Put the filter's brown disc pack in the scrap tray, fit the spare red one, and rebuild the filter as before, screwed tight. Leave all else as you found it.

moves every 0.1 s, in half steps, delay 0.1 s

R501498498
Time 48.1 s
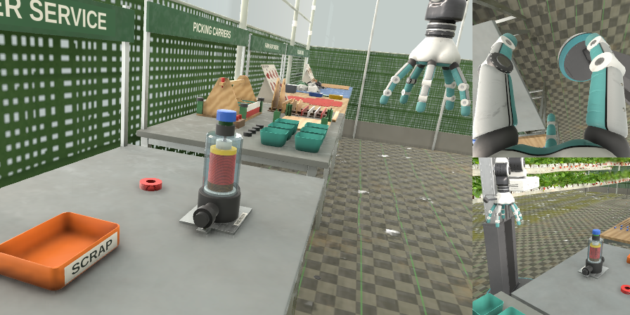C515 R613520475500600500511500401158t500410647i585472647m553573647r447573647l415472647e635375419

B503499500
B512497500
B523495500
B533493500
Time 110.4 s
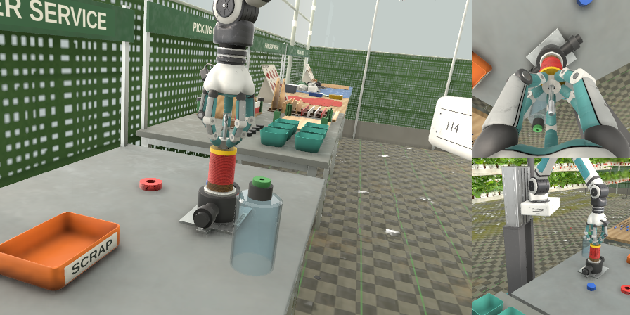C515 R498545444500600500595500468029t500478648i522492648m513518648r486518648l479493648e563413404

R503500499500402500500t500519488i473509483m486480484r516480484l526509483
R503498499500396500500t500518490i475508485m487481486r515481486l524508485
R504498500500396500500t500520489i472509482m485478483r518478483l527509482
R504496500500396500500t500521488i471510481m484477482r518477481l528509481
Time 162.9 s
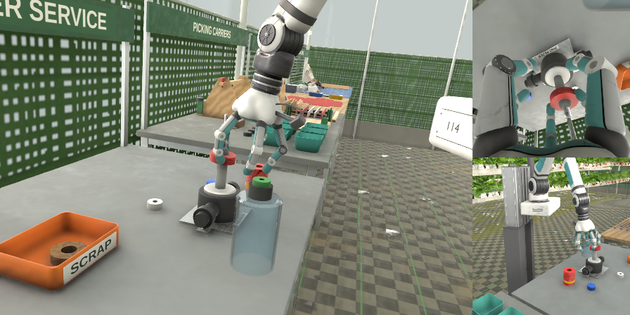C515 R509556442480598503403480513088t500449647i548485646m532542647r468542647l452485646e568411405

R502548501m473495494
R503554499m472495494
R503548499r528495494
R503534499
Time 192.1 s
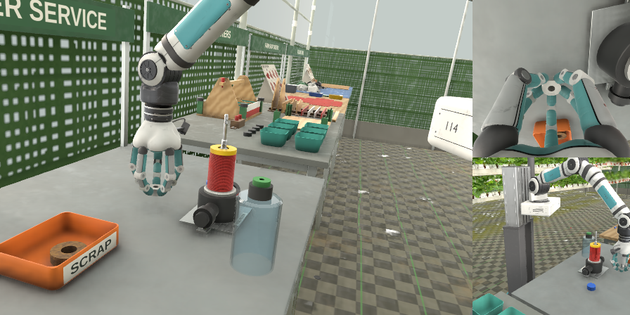C515 R463574448500600500516500401026t500479646i520494647m512518647r488517646l481493646e535450412

R522398498498472499500l525511483
R529398496500472500500
R536402494500472500500
R543406493500472500500
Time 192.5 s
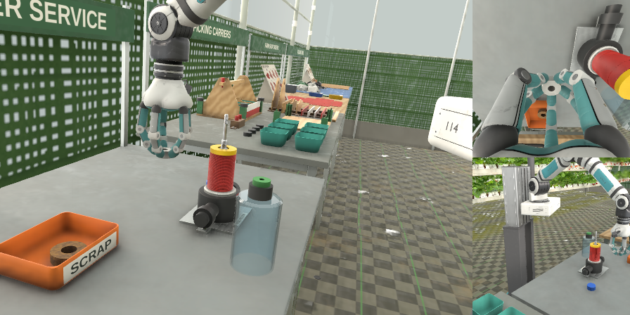C515 R468552447500600500536500407026t500479646i519494647m512518646r488517646l480493646e543435409

R552410494500472500500
R558412494501472498500m485473480l525511483
R565416492499472497500
R569422492498472499500
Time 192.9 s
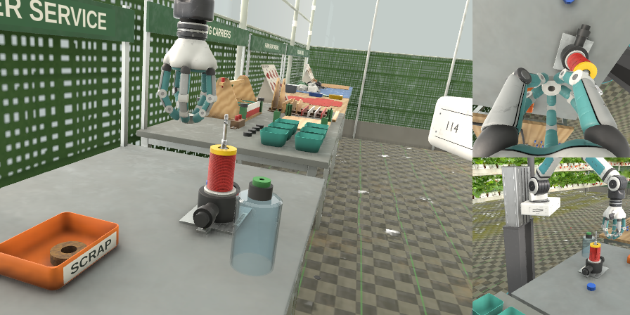C515 R480532446500600500556501417026t500479646i519494647m512518646r488517646l480494646e555419404

R572438491500474500500
R571456493501478498500
R558480494499482497500
R536508496498488499500
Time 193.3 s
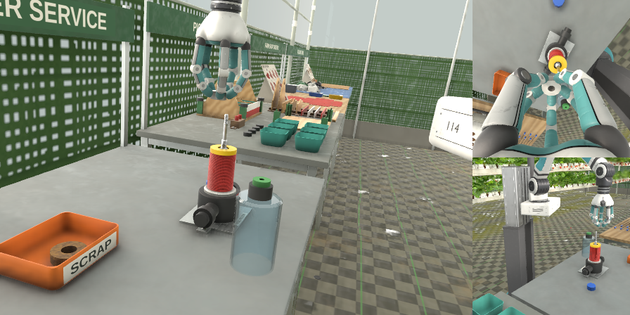C515 R495520444500600500570500429026t500479646i519494647m513518647r488517646l480494646e570408399

R518526498500494500500
R509530499501496498500
R503522499
hold
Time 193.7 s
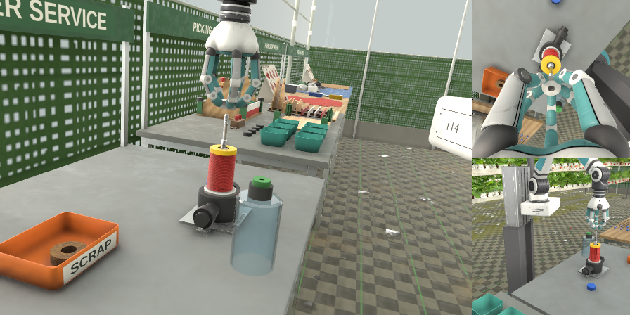C515 R498526443501600500574500433026t500479646i519494647m513518647r488517646l480494646e571407399

R503500499
hold
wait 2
R502498501
R501500503
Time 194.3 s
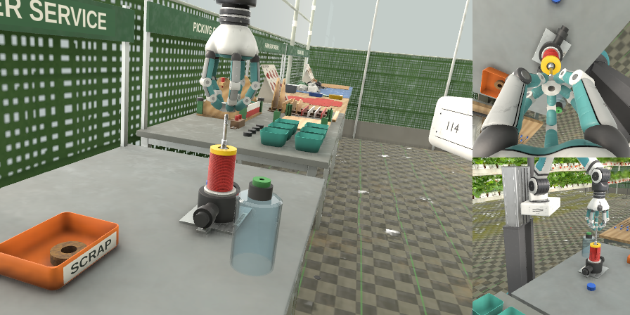C515 R498526443501600500574500433026t500479646i519494647m513518647r488517646l480494646e570407399

hold
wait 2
R503500499i471510479m485473480r515476482l524512483
R503506499
R503516499
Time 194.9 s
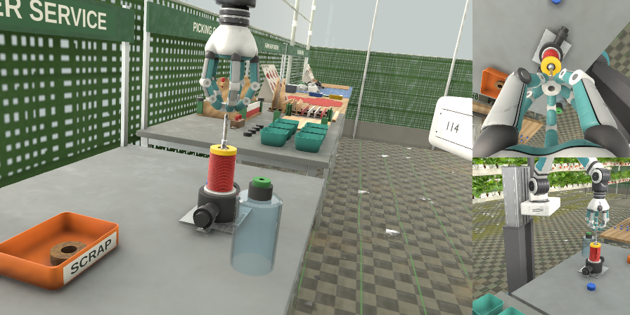C515 R498527444501600500574500433026t500479646i519494647m513518647r488517646l480494646e570407399

R503524499
R502538501
R502550501
R503544499
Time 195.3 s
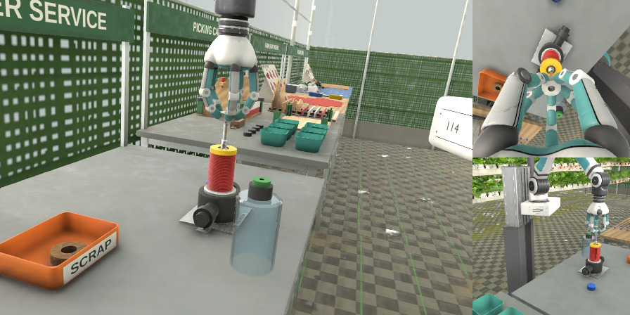C515 R498533444501600500574500433026t500479646i519494647m513518647r488518646l480494646e567409401

R503528499
R503512499
hold
Rm486472480r514475482l525511484
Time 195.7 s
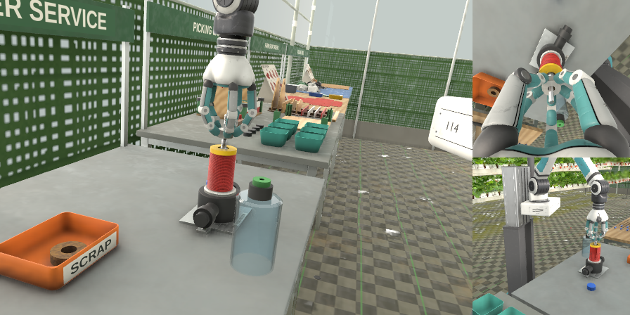C515 R498540444501600500574500433026t500479646i519494647m513518647r488518646l480494646e564412403

hold
R502500501
R502504501
R500506500
R500508500
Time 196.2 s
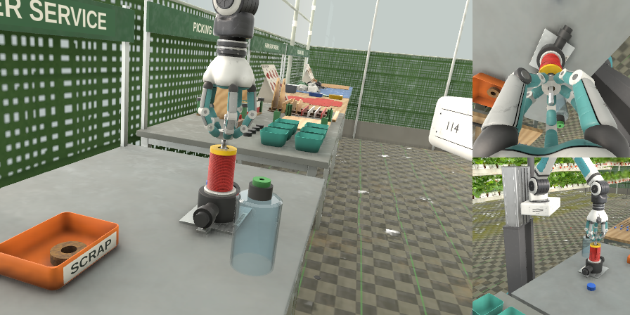C515 R498541444501600500574499433026t500479646i519494647m513518647r488517646l480494646e564412403

R502508501
R502508501
R503508499
R503510499
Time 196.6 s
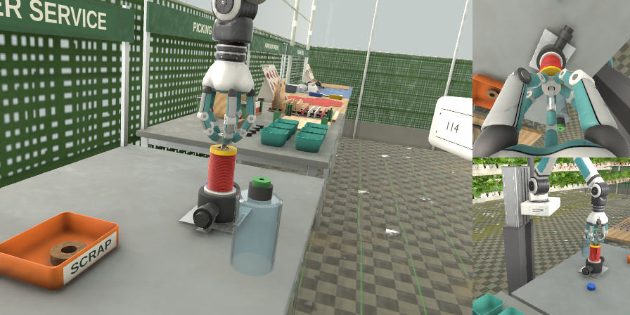C515 R498543444501600500574500433026t500479646i520494647m513518647r488517646l480494646e563413404

R503508499
R502504501
hold
hold
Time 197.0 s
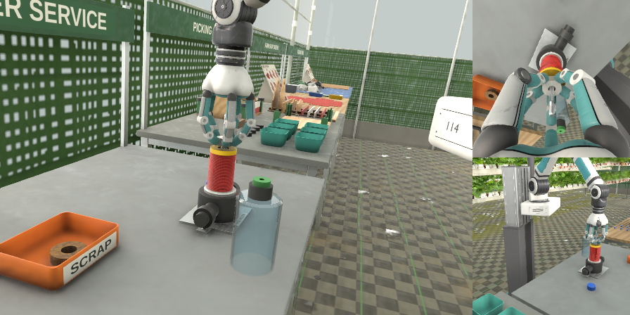C515 R498545444501600500574499433026t500479646i521494647m512518646r488517646l481494646e562414404

R502498501499544502500
R502498501499590502500t501520488m488471480r514476483l524510484
R504498501500604500500
R504498501500604500500
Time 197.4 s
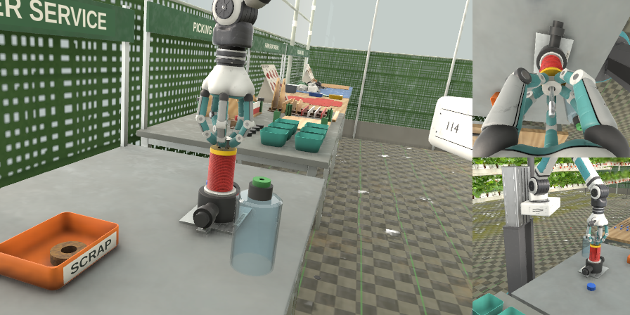C515 R498545444500600500538500408026t500479646i521494647m512518646r488517646l481494646e562414404

R504498501500604500500
R504498501500604500500
R504498500500604500500t501520488i469509479m489470479r514477483
R504498500500604500500
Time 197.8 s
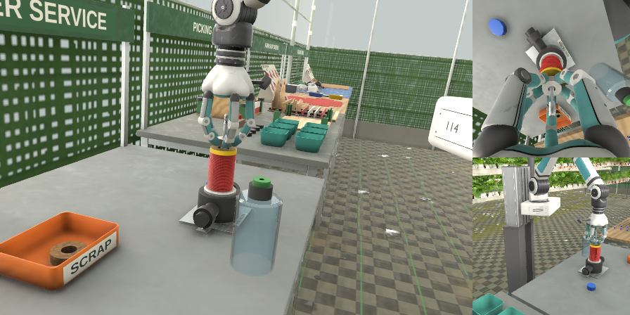C515 R498545444501600500461500408026t500479646i521494647m512518646r488517646l481494646e562414404

R504498500500604500500
R504498500500604500500
R503498499502604501500
R503498497502604501500
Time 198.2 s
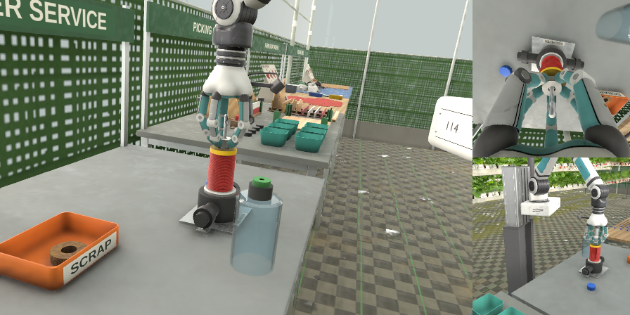C515 R498545444501600500407500464026t500479646i521494647m512518646r489517646l481494646e562414404

R503498497500602500500
R503498497500604500500
R503498497500604500500t501520488r513477484l523511484
R503498497502604501500
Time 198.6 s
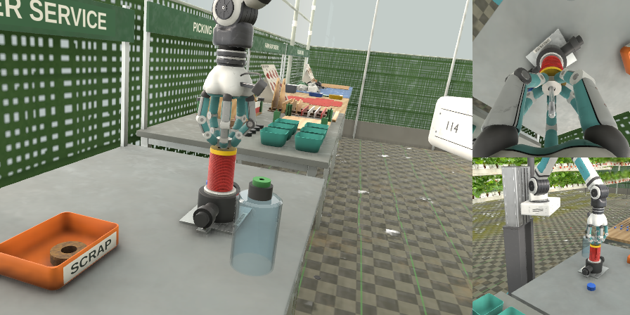C515 R498545444500600500409501541026t500479646i520494647m512518646r489517646l481494646e562414404

R501498498502604501500
R501498498500604500500t501520488i469510478m490470479
R501498498500604500500
R501498498500604500500
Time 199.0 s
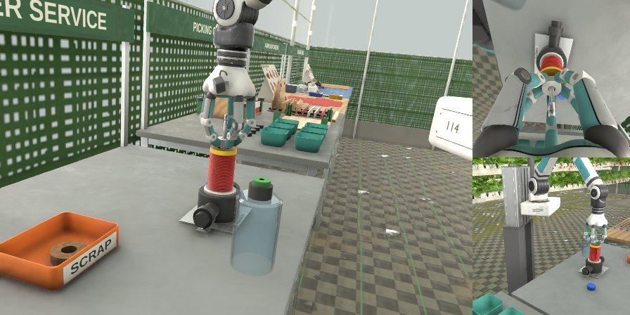C515 R498545444500600500466501594026t500479646i520494647m512518646r489517646l481494646e562414404

R501498498500604500500
R501498498500604500500
R498498499502604501500t501520488r512478485l523510485
R498498499501604498500
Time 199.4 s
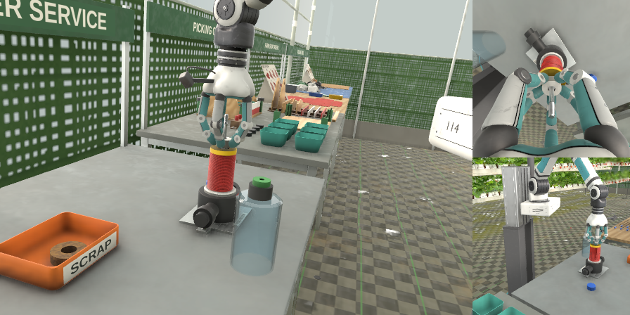C515 R498546444500600499544501590026t500479646i520494647m512518646r489517646l481494646e562414404

R500498500500604500500t501518490i473508482m491473483r511481488l520509488
R500498500500604500500t500508497i488504494m495488495r505491496l509504496
R500498500500602500500t500499500i499500500m500499500r500500501l500501500
R499498502500602500500i501500500m501500500r499500500l499500500
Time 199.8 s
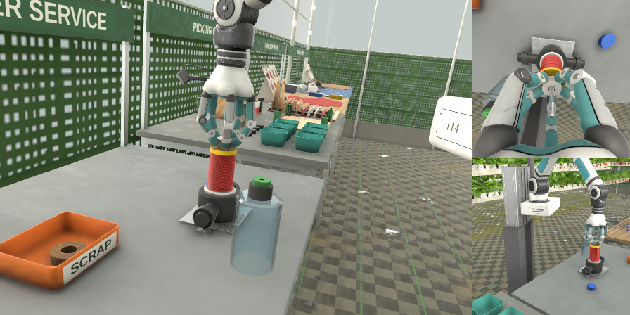C515 R498545443500600500595500532027t500478647i521494647m512518647r488517646l480494646e562414404

R499500502500604500500t500499499m501500499r500500499
R502500501500578500500i500500499r499500499l500500499
R502498501500534500500t500498499i502500499m501501499r499501499l499499499
Rt500494500i507498499m504504499r496504499l494497499
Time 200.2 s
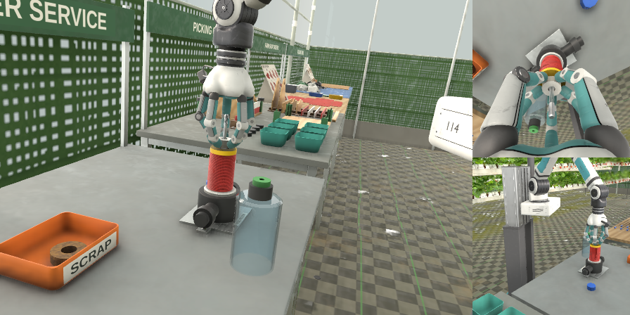C515 R498545444500600500595500469031t500476646i522493647m513520647r488520646l478494647e562414404

Rt500489501i510497500m507508500r492508500l489495500
Rt500492500i508497500m506507500l491496500
Rt500496501m503504501r496504501
R503498499500502500500
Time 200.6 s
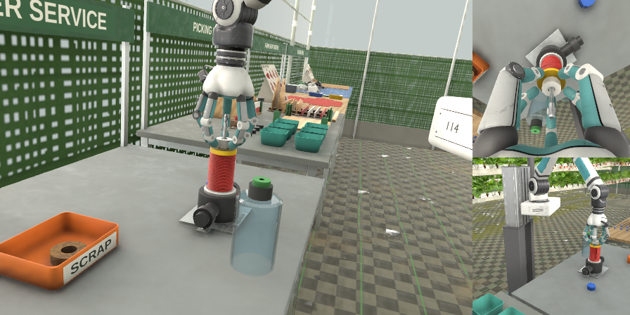C515 R498545444500600500595500469049t500467646i531490646m519526646r481526646l469490646e562414404

R503500499500500500500
R503498499500466500500l500500501
R503498499500424500500
R502498501500404500500t500500499
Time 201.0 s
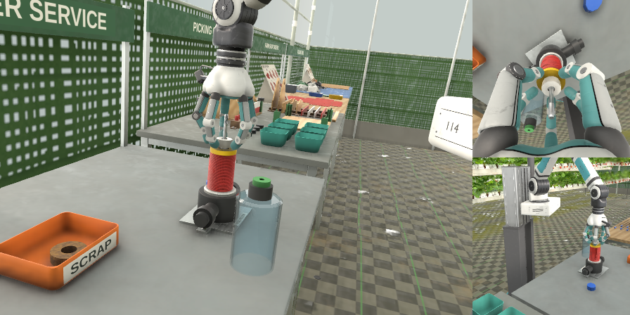C515 R498545444500600500599500486050t500467647i532490646m519527647r481527647l468490646e562414404

R502498501500398500500
R501498498500398500500
R501498498500398500500
R502498501499398502500
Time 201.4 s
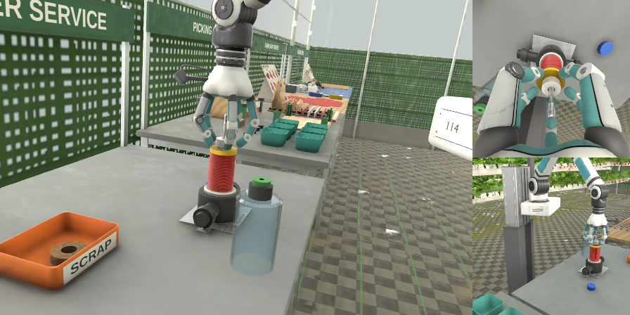C515 R498545444501600500580499560050t500467646i532490646m519527647r481527647l468490647e562414404

R502498501499398502500
R503496499500398500500
R503498499500400500500
R503498499500400500500
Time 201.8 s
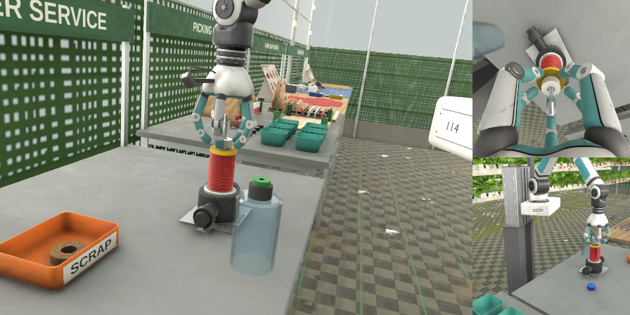C515 R498545444500600500515500599050t500467646i532490646m519527647r481527647l468490647e562414404

R502498501500398500500
R502498501500398500500
R503498499500398500500
R503498499500398500500
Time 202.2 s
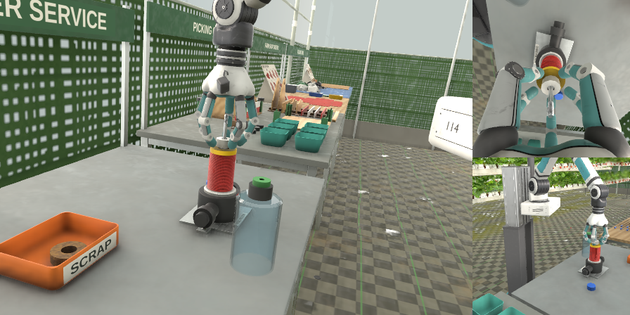C515 R498545444500600500441500581050t500467646i532490646m519527647r481527647l468490647e562414404

R501498498500398500500
R502498501500398500500
R502498501500398500500
R503498499500398500500
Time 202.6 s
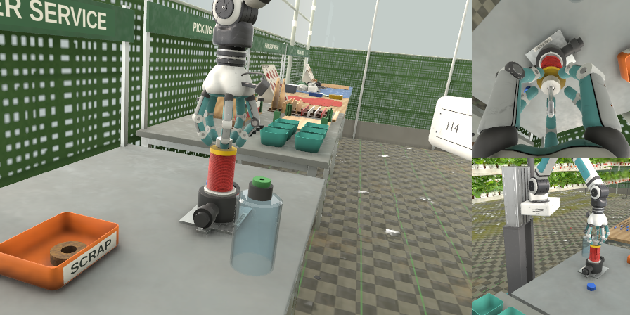C515 R498545444500600500401500515050t500467646i532490646m519527647r481527647l468490647e562414404

R503498499500398500500
R503496499500400500500
R500496500500400500500
R500498500500398500500
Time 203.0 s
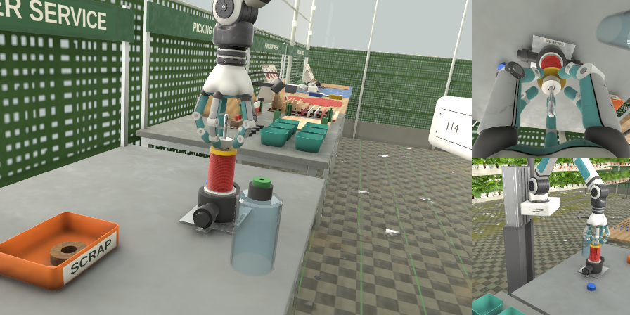C515 R498545444500600500419500441050t500467646i532490646m519527647r481527647l468490647e562414404

R503498499500398500500
R503498499500398500500
R503498499500398500500m499499500r501499500l502501500
R503498499500398500500t500504500i496501500m497496500r503496500l505502500
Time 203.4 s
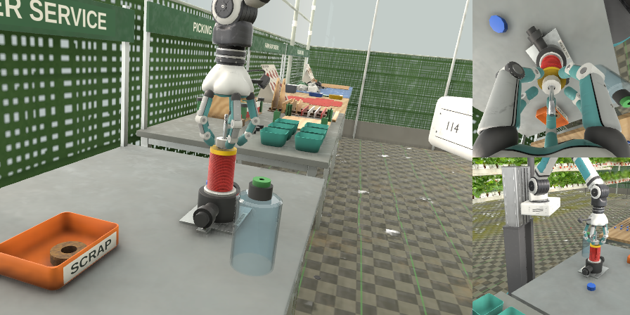C515 R498545444501600500484500401050t500467646i532490646m519527647r481527647l468490647e562414404

R503498499499398502500t500507500i493502500m495493500r505493500l508503500
R502498501499398502500t500510501i490503501m494491500r506491500l510503500
R502498501500402500500t500511500i489504500m493491499r507491499l511503499
R503498499500436500500t500505500i495502500m497495500r504495500l506502500
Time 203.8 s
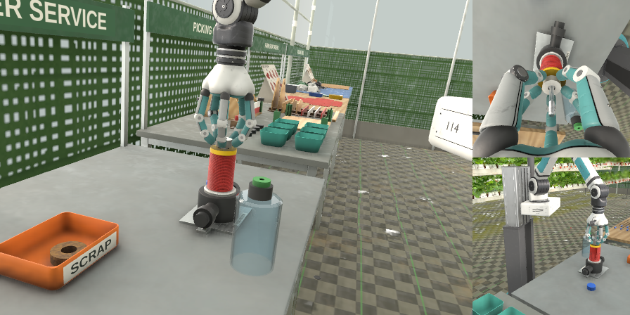C515 R498545444500600500558500419034t500475647i525492647m515520647r485520647l476493647e562414404

R503498499500480500500t500505499i495502499m500499499r501499499l501501499
R502498501500532500500t500506497i490503495m494490495r506492495l510504495
R502498501500578500500t500514492i479506488m487481487r513483488l521508487
R503498499500600500500t500521487i471509480m481474479r518475480l529510480
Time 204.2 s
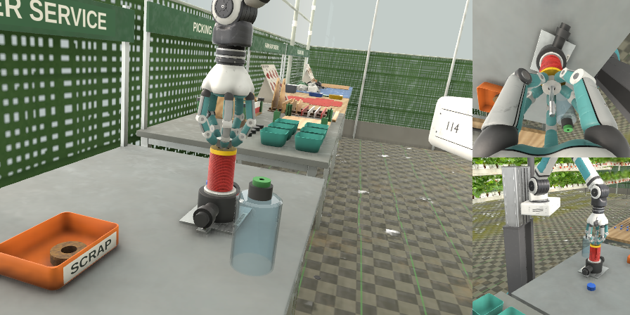C515 R498545444501600500558499419028t500479647i521493647m514519647r487518647l479493647e562414404

R503498499502604501500i472510481
R503496499502604501500m480475480r516476481
R503496499500604500500l527510482
R503496499500604500500m480476481
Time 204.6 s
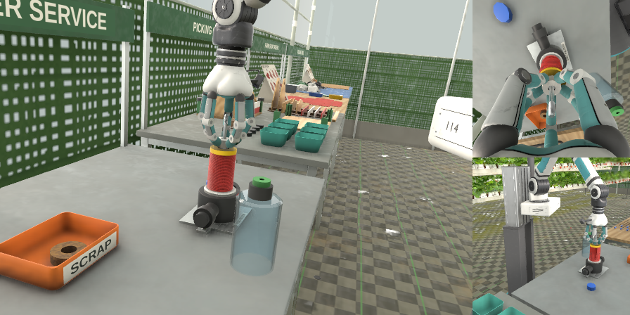C515 R498545444500600500483500402026t500480646i520493646m514518646r488517646l481493646e562414404

R503496499500604500500
R501496498500604500500
R501496498500604500500
R501496498500604500500
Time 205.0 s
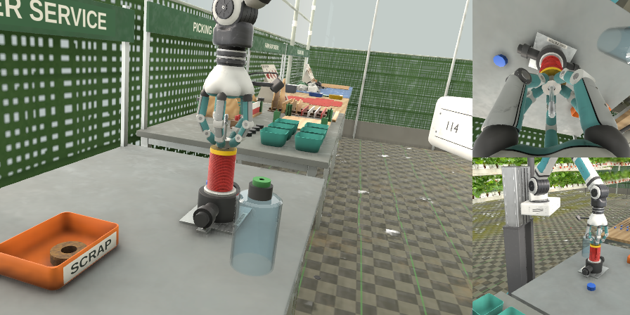C515 R498545444500600500417500444026t500480646i520494646m513518646r488516646l481493646e562414404

R501496498500604500500
R501496498500604500500
R501496498500604500500
R501496498500604500500
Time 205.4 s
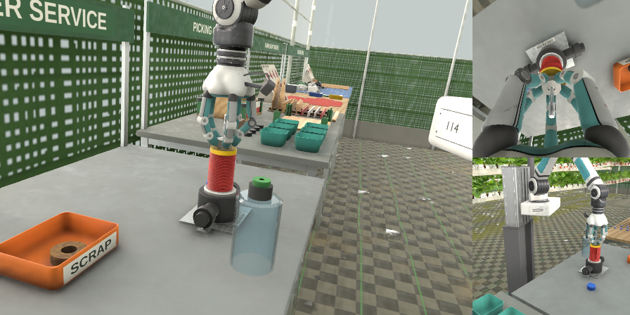C515 R498545444500600500402500520026t500480646i520494646m513518646r488516646l481493646e562414404

R500496500500604500500
R500496500502604501500i473509482r517477482l527512482
R500496500502604501500
R500496500500604500500
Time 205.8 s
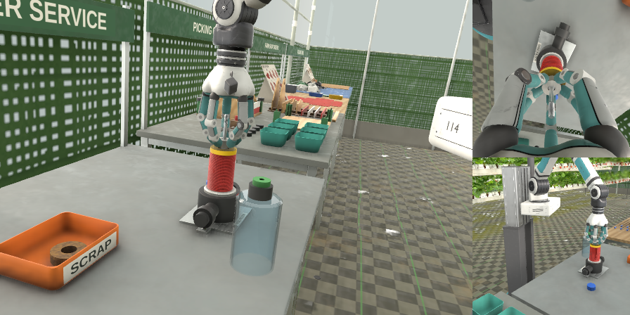C515 R498545444500600500446500584026t500480646i520494646m513518646r488516646l481493646e562414404

R500496500500604500500
R500496500500604500500
R500496500499602502500
R500496500501604503500m480477480l527512481
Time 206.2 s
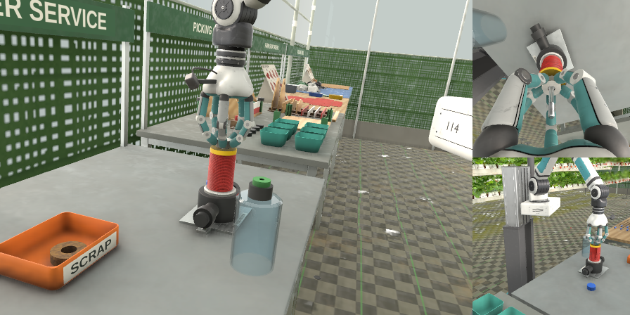C515 R498545444501600500522500598026t500480646i520494646m513518646r488517646l480493646e562414404

R500496500502604501500
R500496500500604500500t500519489i474508483m480478482r517478483l526511482
R502496501500604500500t500509496i487504493m490488493r509489493l513506493
R502496501500604500500t500499500i500499500m500499500r500499500l501500500
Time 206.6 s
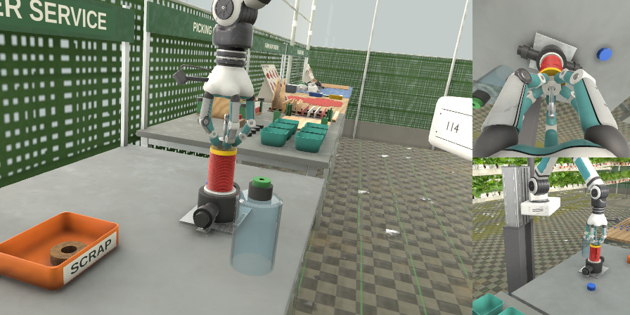C515 R498545444500600500585500552026t500480646i520494646m513518646r488517646l480493646e562414404

R502496501500604500500m501500500r499500500l499500500
R502496501502604501500t500499500i501500500
R502498501502584501500m500500499r500500499l500500499
R503498499500542500500t500499499i501500499m500501499r500500499l500499499
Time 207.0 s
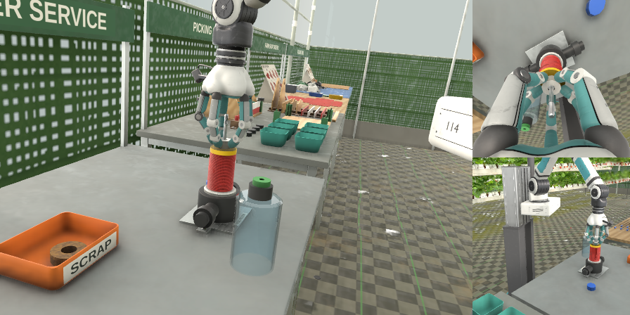C515 R498545444500600500597500478031t500477647i522493647m515520647r486519647l478493647e562414404

Rt500495499i505499499m502504499r497504499l495498499
Rt500490499i508497499m505508499r494508499l491497499
Rt500490500i508497500m505507500r494508500l491498500
Rt500494501i506498501r496505501
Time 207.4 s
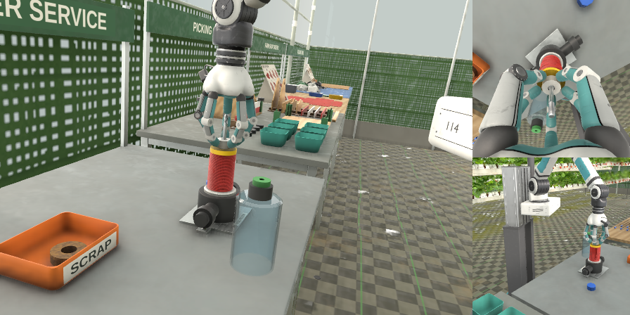C515 R498545444501600500594499467042t500471646i527491646m517524646r483523646l473491646e562414404

Rm501501501
R502498501500502500500
R502498501500484500500
R503498499499440502500
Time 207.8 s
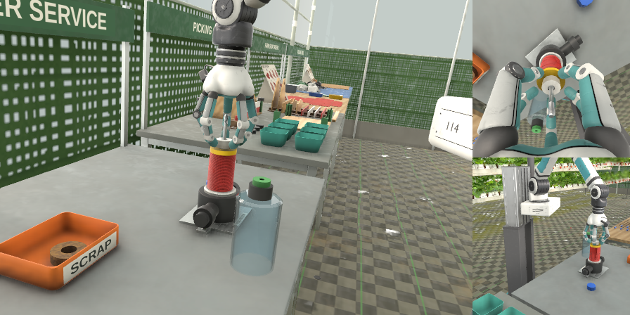C515 R498545444501600500595499468050t500467647i531490647m519527647r480527647l469490646e562414404

R501498498499408502500
R503498499500400500500
R503500499500398500500
R502498501500398500500
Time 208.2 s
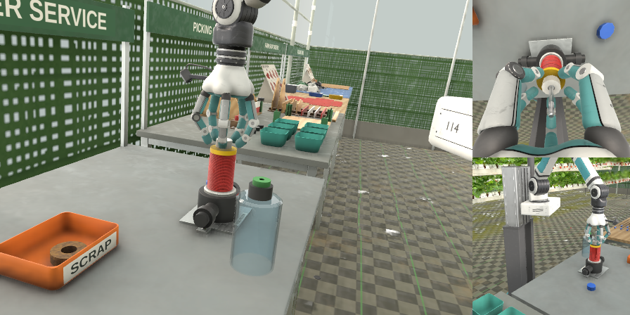C515 R498545444500600500594500535050t500467647i531490647m519527647r480527647l469490646e562414404

R502498501500398500500
R503498499500398500500
R501498498500398500500
R500498500500398500500
